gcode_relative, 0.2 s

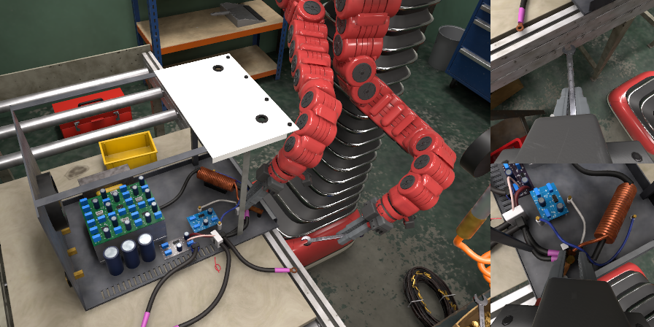R 474 289 62, 43 -27 -86, -52 -86 1, 21. L 291 481 22, 53 -26 -81, -43 -90 0, 9. Camera 856 864 916, -37 -59 -72, -87 48 6

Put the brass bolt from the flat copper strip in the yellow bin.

T1 G91 G1 X0.1 Y0.4 Z0.0 A0.0 B0.0 C-0.3 S20.9
T2 G91 G1 X-0.2 Y0.3 Z-0.1 A0.0 B0.0 C0.0 S0.0
